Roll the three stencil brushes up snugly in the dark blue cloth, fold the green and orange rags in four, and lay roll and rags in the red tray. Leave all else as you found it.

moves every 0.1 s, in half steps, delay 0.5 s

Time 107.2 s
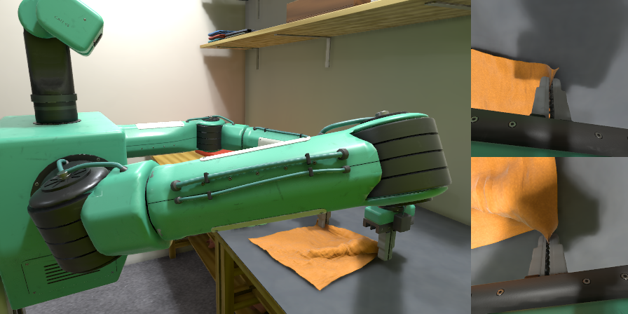C514 R589608423500600501590499544002e549529344 L565611468499600499590501544003e479548506

R474466483505500495500 L470466483503498494500
R458466471508500491500 L456466472506500491500e479468527
R442468462508500487500 L440468461510500488500
R429472455509500483500e480460415 L429474453511500486500
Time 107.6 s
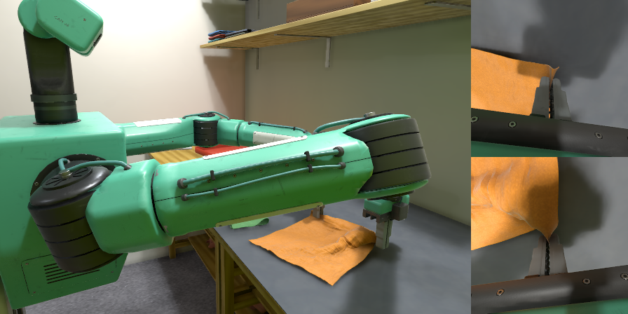C514 R592606434500600500583500555002e549530354 L562608476500600500584500555003e475547512

R425480451511500484500 L425484453511500484500
R427490453511500486500 L427492455511500484500
R442498462508500487500 L440500461508500489500
R458502474506500491500 L458502473505500493500
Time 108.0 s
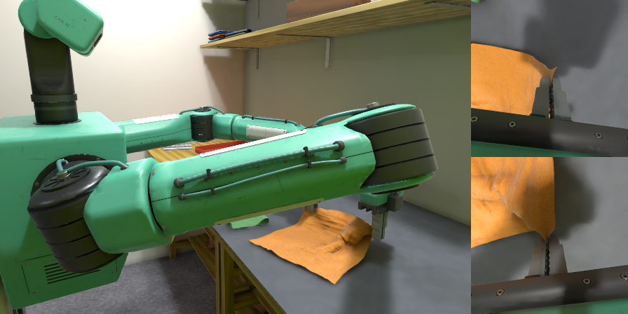C514 R585600430505600504583494556002e547524341 L555601472505600503582494556003e470541518

R478502488 L478502486503500496500
hold
R498500500500500500500 L498502502
hold
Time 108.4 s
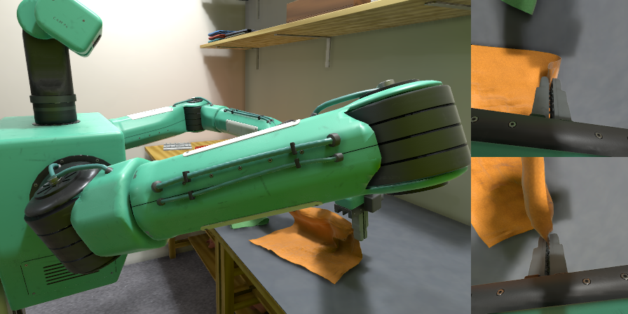C514 R570596420517598511581479555002e543519324 L540597462518598512581479555003e466536523

hold
hold
hold
L498500498
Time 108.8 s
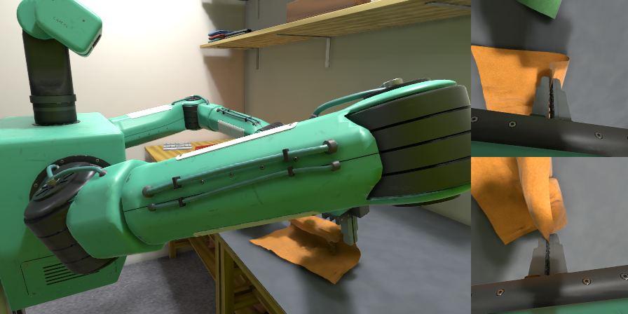C514 R566596417520597513581476554002e542519321 L536597459520597513580476555003e465536523

hold
hold
hold
R489510494505496493500 L485510491505496493500e501488496
R478520484508492487500 L471520481510492488500e503490494
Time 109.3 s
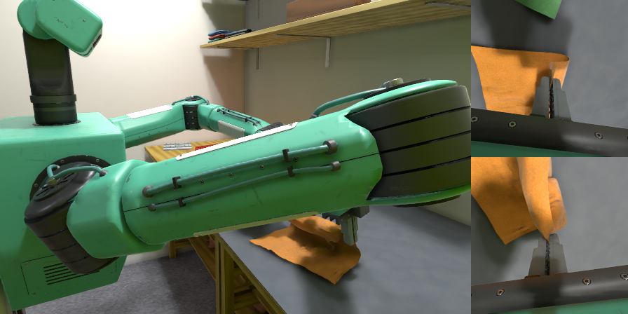C514 R566596417520597513581476554002e542519321 L536597459520597513580476555003e466536523

R470526477513488484500 L458526473513490484500e511496486
R466528476516486480500 L455530468516488480500e516496480
R464532474516486480500 L453532468516486480500e524498468
R464530475515486482500e486552441 L455530468515486482500
R469530478510490488500e490552454 L462530475510490488500
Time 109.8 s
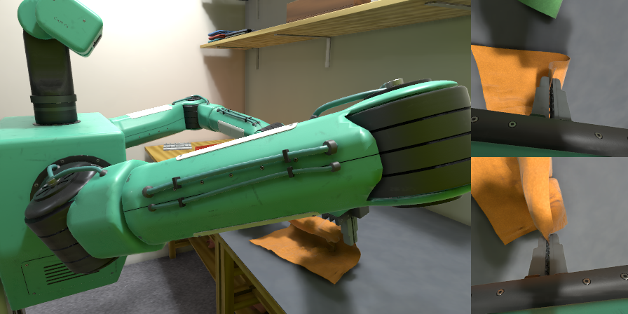C514 R565597416523596516579472555002e541520317 L534599458523596516578472556003e466534522

R475530479505494493500 L471530479505494493500
R478528484 L476528484
R482524487500500498514 L480524488502500498514
R489512492
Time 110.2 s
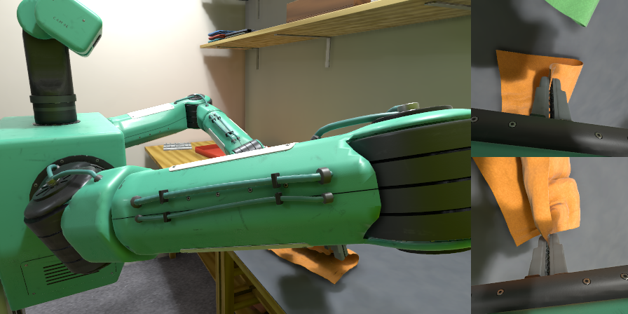C514 R559602411532591527569458558002e538525308 L526604451532591527569458558003e469534518

R494502497 L496502497
hold
R498498502
hold
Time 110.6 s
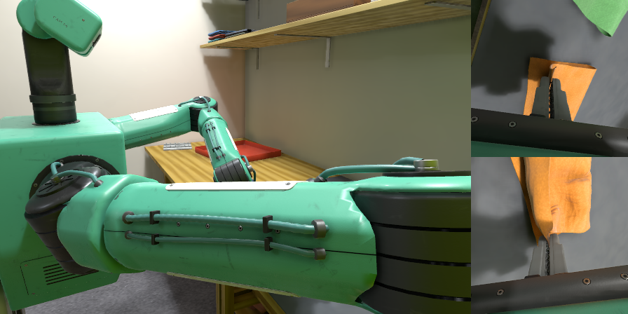C514 R553609406536587534563450559002e536534299 L519610446537586534563450559003e474536512

hold
hold
hold
hold
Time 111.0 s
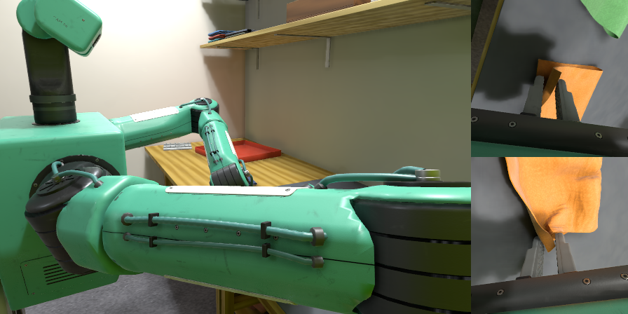C514 R552610405537586534563450559016e536534299 L519611445537586534563449559017e474537512

hold
hold
L498502502
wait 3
R493480495501512504500 L490480496494488501500
R488460490501524508500 L483458493489478502500
R491454494500530510500 L482450499487474502500
R498460500500532512503e503470517 L484454509487472502503
R505474505500532512500e508474526 L490468523487472504500
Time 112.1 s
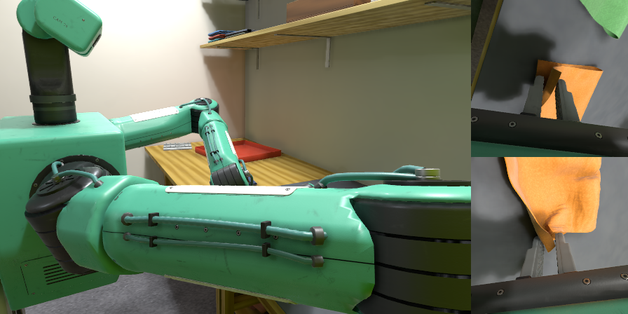C514 R552610405537586534563450559016e536534299 L519611445537586534563449559017e474537512

R509486508500532512504e511482528 L492482525487474502504
R509496508502534513500e512488526 L494494525489476502500
R509500508502534513504 L494500523489476502504
R507502507500534512500 L494502521489474502500
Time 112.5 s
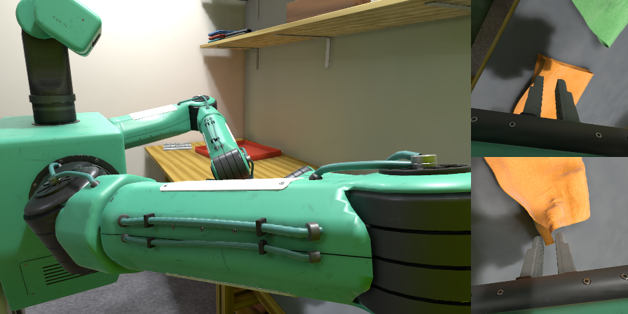C514 R551601404536589527578455544020e536530300 L516601445529590533552456573020e472534514

R505502507500532512504 L492504521489474502504
R505502507502532511500 L492504521487476502500
R507502507500534510504 L494502521487476502504
R507502507500534512500 L494500521489474502500e482504521
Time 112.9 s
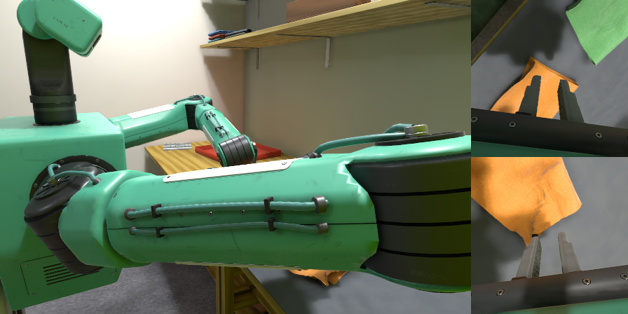C514 R553599405534592520589462525028e537527304 L515599450522593530539463584029e469534519

R505502507500534512504e508490526 L494502523489474502504e482504521
R505500507502532513500 L494502521489476502500e479510525
R505500507502532513505 L494502521487476502504e480512523
R507502507500534512500 L495502519487474502500
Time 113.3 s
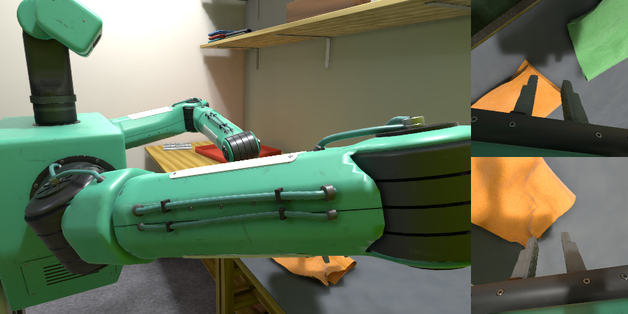C514 R555599407528595511596472498036e540526311 L514599455515596525521473594036e464538525

R507502507500534512504 L495502519489474502504
R505502507502532511500 L494502521489476502500
R505502507502532511504 L496500522487476502505
R505500507500534512500 L495500519487476502500
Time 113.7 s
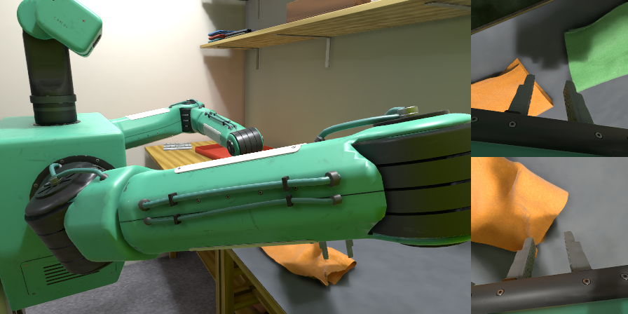C514 R557599408520598506595482474045e542525315 L513599460509598519503481598044e460540530

R507500509500534512500 L494502521489474502500
R510502514500532512500 L493504531489474502500
R515502517500530510500 L491506539489476502500
R519500518501526508500e506496525 L491506543491482503500
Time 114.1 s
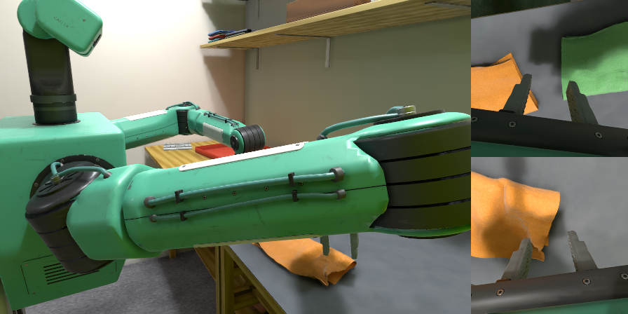C514 R559600410512599502587490451053e543526319 L512599464504599511484490598053e455542534

R517500517501518506503 L491506541494486501503
R510500510501510504500 L494504525
hold
L498502498500500500500
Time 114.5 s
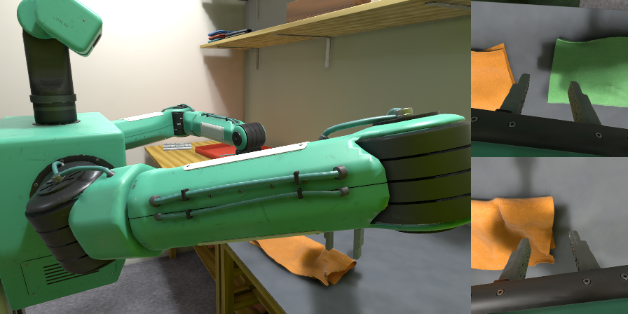C514 R562600413503600500572497431053e545526323 L511600471501600503465497594053e449545540

R498500500
hold
hold
hold
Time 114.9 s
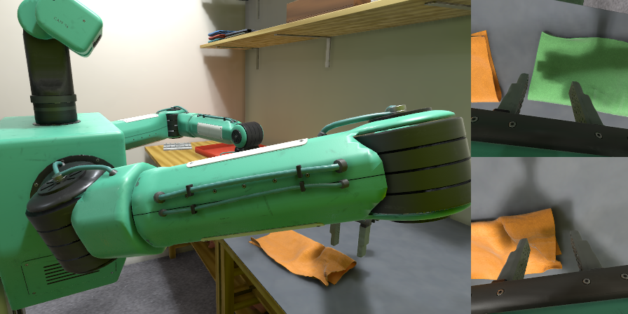C514 R564600415499600500566500425056e545526326 L510601477500600500460500592056e444547543

hold
hold
R487516496 L504514501500502500500
R475530494502502500500 L508530499502504500500e512504492
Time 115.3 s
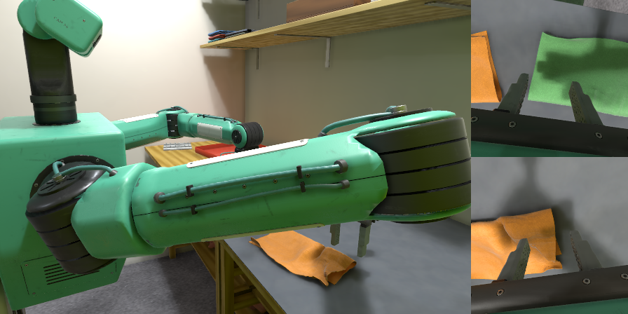C514 R564600415500600500566500425056e545526326 L510601477500600500460500591056e444547543

R469540491 L510540500504506501500
R469542491502502502500 L510540500504506501500
R475540494502502502500e504510499 L506538499502504500500
R483536495 L502536498500502500500
R492530499 L500530500
R496526499500500500491 L498526502500500500491
